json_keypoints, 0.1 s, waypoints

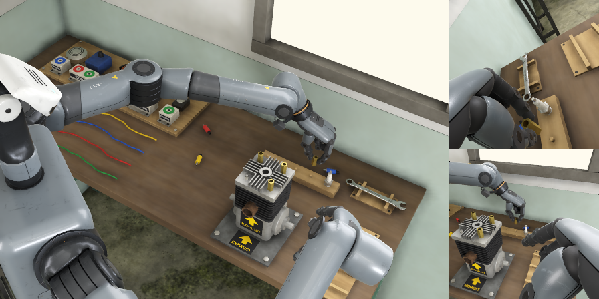R 515 -276 279, -27 49 -83, 88 48 0, 71, tips 16 -13 122, 29 105 124, 6 44 75, -13 40 66. L 766 29 96, -1 0 -100, -72 70 0, 0, tips 16 -34 123, 25 -59 125, 6 -43 71, -13 -40 63. Base. Camera 13 -780 1219, 35 60 -72, 87 -48 2
{"right": {"points": [547.3, -335.7, 378.4, 474.7, -298.2, 279.5, 554.6, -254.5, 279.3], "thumb": [16.4, -13.2, 121.7], "index": [29.0, 105.1, 123.8], "middle": [5.6, 43.7, 74.9], "ring": [-13.1, 40.2, 66.3]}, "left": {"points": [766.5, 28.6, 216.1, 758.6, 35.7, 96.2, 773.1, 21.6, 96.1], "thumb": [15.9, -34.4, 123.4], "index": [24.5, -58.6, 124.9], "middle": [5.6, -43.5, 71.4], "ring": [-13.2, -40.2, 62.9]}, "base": [0.0, 0.0, 0.000]}

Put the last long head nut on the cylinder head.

{"right": {"points": [546.3, -336.1, 378.8, 474.6, -298.3, 279.5, 553.4, -255.2, 279.6], "thumb": [16.5, -13.3, 122.1], "index": [28.6, 105.3, 123.9], "middle": [5.6, 43.3, 74.1], "ring": [-13.3, 40.2, 66.4]}, "left": {"points": [766.2, 28.7, 267.8, 758.1, 35.6, 147.9, 772.5, 21.7, 147.8], "thumb": [17.4, -39.8, 122.1], "index": [24.5, -54.0, 123.6], "middle": [5.6, -43.4, 70.2], "ring": [-13.2, -40.2, 60.6]}, "base": [0.0, 0.0, -0.001]}
